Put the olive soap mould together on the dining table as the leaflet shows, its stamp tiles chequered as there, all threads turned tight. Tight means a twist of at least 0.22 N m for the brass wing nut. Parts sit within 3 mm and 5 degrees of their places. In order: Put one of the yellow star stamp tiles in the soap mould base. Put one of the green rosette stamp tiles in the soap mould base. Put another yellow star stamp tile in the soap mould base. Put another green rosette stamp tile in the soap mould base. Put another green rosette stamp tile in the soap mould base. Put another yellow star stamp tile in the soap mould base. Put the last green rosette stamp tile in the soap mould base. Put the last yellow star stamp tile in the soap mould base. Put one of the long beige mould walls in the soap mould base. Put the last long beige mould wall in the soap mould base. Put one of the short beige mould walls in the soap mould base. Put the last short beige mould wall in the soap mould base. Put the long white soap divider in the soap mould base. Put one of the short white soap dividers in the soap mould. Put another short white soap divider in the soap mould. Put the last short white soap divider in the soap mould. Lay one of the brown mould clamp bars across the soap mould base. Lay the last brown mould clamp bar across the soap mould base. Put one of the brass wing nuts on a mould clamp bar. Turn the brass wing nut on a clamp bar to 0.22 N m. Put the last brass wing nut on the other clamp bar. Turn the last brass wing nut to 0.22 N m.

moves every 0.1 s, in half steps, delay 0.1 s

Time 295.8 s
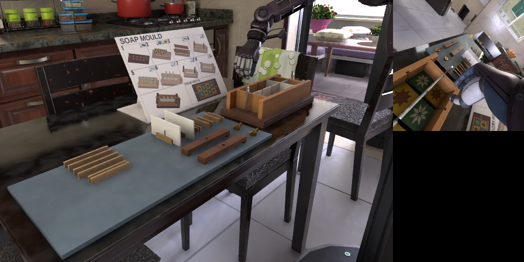C525 R542567507499600502439501421021t512523604i517556605m503556605r490556602l477558592e615492525

R411496430
R411502430
R414510431
R416516431
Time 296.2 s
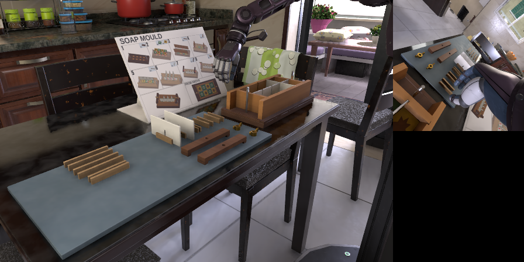C525 R523567493498600502440500420021t512523604i517556605m503556605r490556602l477558592e596494524

R415516429501502502500
R415514429
R415514429
R415512429501502502500
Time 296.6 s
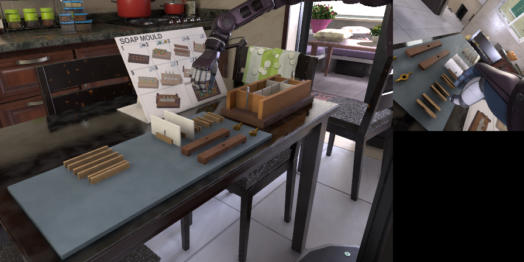C525 R502571476498600501439500420021t512523604i517556605m503556605r490556602l477558592e572501516

R417512428
R420512433
R434512444502502501500
R450512458
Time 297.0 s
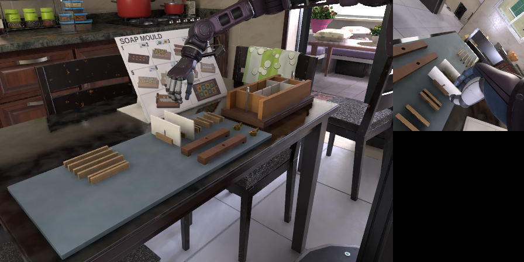C525 R486574461498600502438500421021t512523604i517556605m503556605r490556602l477558592e556507505

R475514478
R494518493
R500512500
R502506499
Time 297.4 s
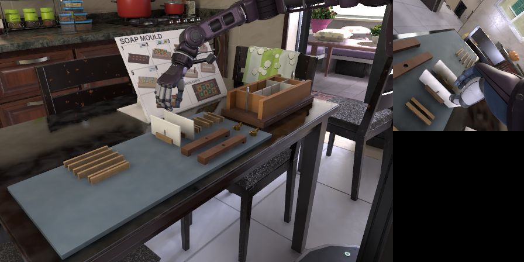C525 R482577459498600502438500421021t512523604i517556605m503556605r490556602l477558592e553509501

hold
hold
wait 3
R504498501
hold
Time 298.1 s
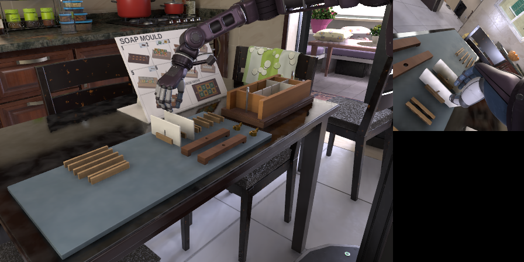C525 R482577459497600502438500421021t512523604i517556605m503556605r490556602l477558592e553510501

hold
hold
R502510499
R502520499
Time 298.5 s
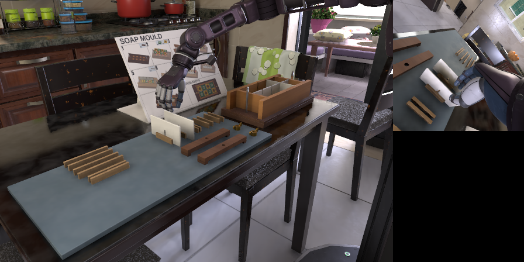C525 R482577459497600502438500421021t512523604i517556605m503556605r490556602l477558592e553510501

R502526499
R504526499t500505500i500496500m500495500r500496500l500495500e498508494
R503522497e498506494
R501514498t500505500i500496500m500495500r500496500l500495500e496506495
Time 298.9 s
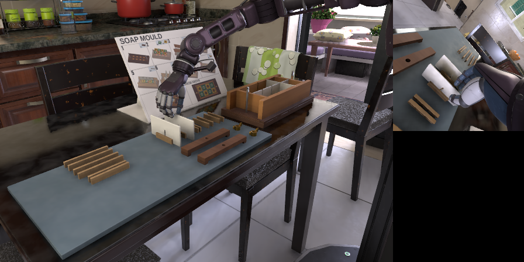C525 R482583459497600502438500421016t512525604i517554605m504553605r490554602l477555592e552512500

R502508499t500504500i500496500m500495500r500496500l500494500e499504498
Rt500504500i500496500m500495500r500496500l500494500
Rt500504500i500495500m500495500r500495500l500494500
Rt500504500i500495500m500495500r500495500l500495500
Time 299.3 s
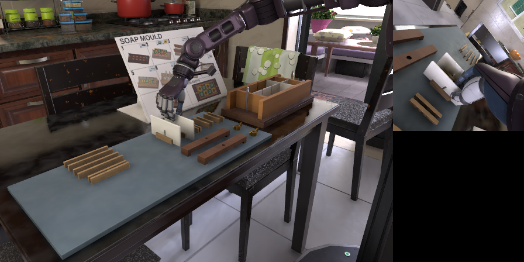C525 R482585459497600502438500421007t512529604i517550605m504548605r490550602l477549592e552513499

Rt500504500i500495500m500495500r500495500
Rt500499500i500495500m500500499r500495500
Rt501505498i500498499m500499499r500495500l500497500
Rt501508497
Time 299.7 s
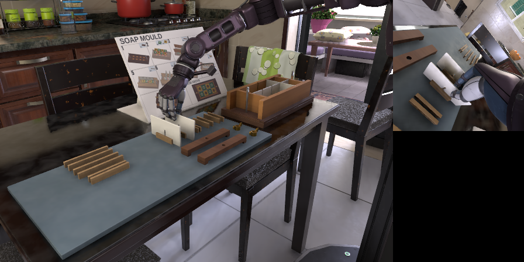C525 R482585459497600502438500421002t512531605i517545606m503544606r490544602l477544592e552512499

R501498498t501510497i500498498m500497499r500497500l500497500
R501486498t500508498r500499499
R502472499t500507498r500498499
R507464504
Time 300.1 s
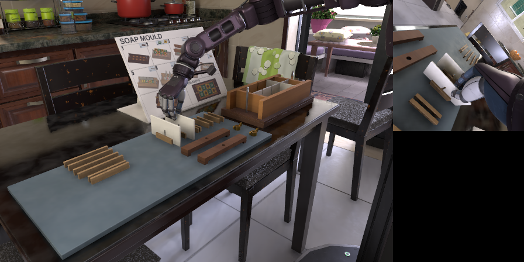C525 R482584459497600502438500421000t513532604i517546605m503544605r489542603l477541592e552512499

R517464510498500501500
R539462526498500499500
R561460545496498495500
R576460555494496493500
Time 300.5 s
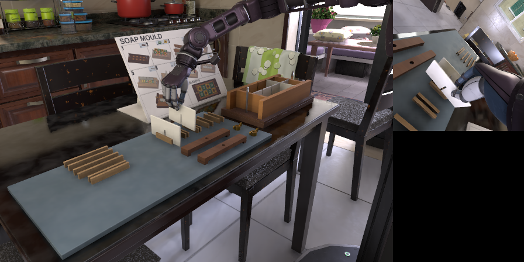C525 R488575463498600501438500421000t513532604i517546605m503544605r489541602l477541592e560506508

R581460558494496493500
R582460560494498495500
R580460560496498495500
R580462560496496493500
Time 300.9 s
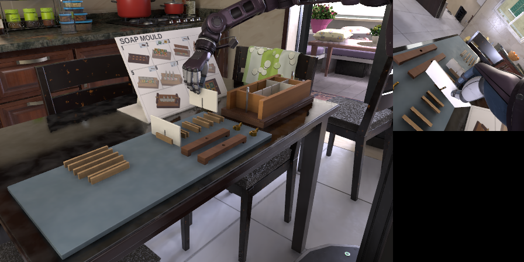C525 R502568475501600498440499420000t513532604i517546605m503544605r489541602l477541592e572501516

R580462560496496495500
R580460560496498495500e584474526
R580462560496498495500
R580466562
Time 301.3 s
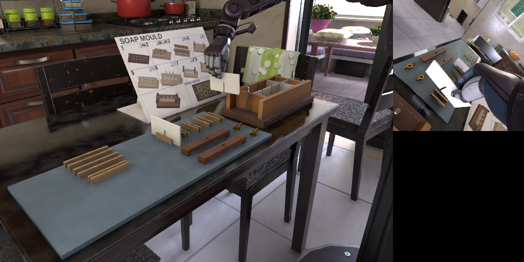C525 R519560488504600496441499419000t513532604i517546605m503544605r489541602l477541592e590494523

R580472562497498497500
R582480562
R586488561
R587498558499498498500
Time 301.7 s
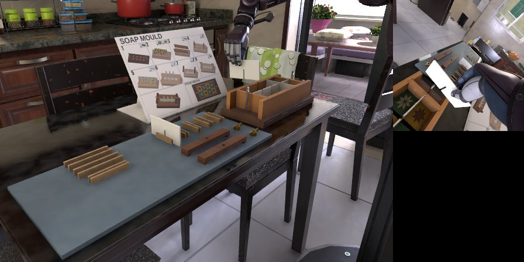C525 R538554504506600494442498419000t513532604i517546605m503544605r489541602l477541592e612489525

R589508556
R584516553
R578522548
R557524533
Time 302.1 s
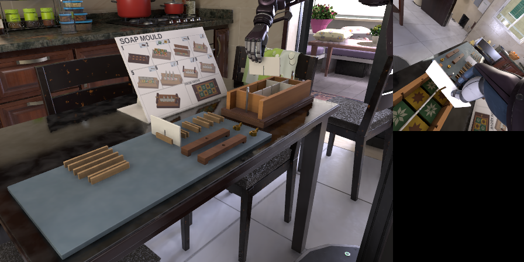C525 R555555515506600493442498418000t513532604i517546605m503544605r489541602l477541592e623489523

R537526521t499506498i500496499
R517524508
R505518503
R499512498
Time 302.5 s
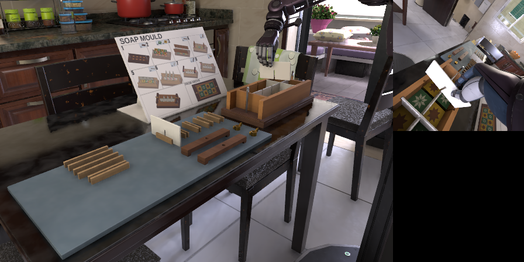C525 R564561520506600493442498418000t513532604i518546606m503544605r489541602l477541592e628491522

R499506496
hold
hold
hold
R498500499
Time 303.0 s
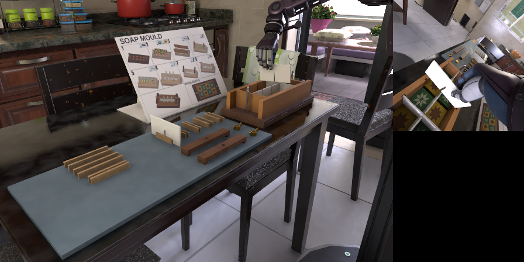C525 R564562520507600493442498418000t513532604i518546606m503544605r489541602l477541592e628491522

R495500497
hold
hold
R499500496
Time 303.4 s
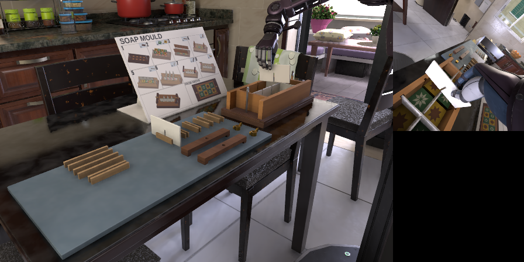C525 R564563520507600493442498418000t513532604i518546606m503544605r489541602l477541592e628492522

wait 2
R498502499500498500500
R498506499502496499500
R498508499502496499500
R498508499
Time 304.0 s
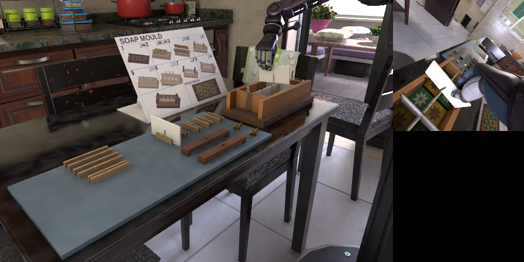C525 R563564520507600494444499417000t513532604i518546606m503544605r489541602l477541592e627492523

R499508498502498499500
R499508498
R496506499500498500500
R492502500
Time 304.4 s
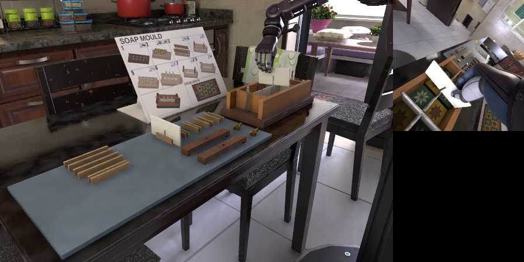C525 R563566521507600495445500416000t513532604i518546606m503544605r489541602l477541592e626493523

R491500498500496500500
R493500498t498506498i499495498r501499499
R495500497501496502500
R495500497
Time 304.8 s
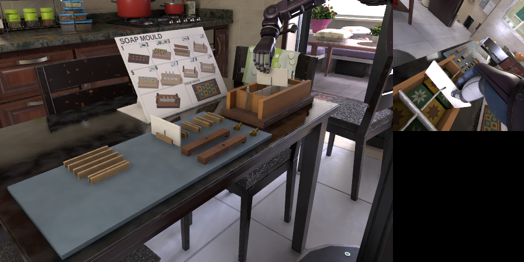C525 R562566521507600495447499415000t512532604i517546605m503544605r490541602l477541592e624493523

R498502499i500496499r500501500
R500504500502504499500
R499504498502504501500
R501502498503502503500
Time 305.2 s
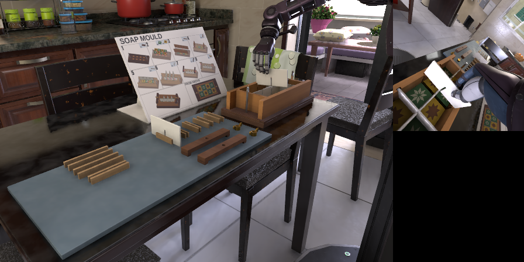C525 R562567521506600496446499416000t512532604i517546606m503544605r490542602l477541592e624494523

R501502498503500503500
R501502498505498503500
R501502496506496505500
R501500496506496505500
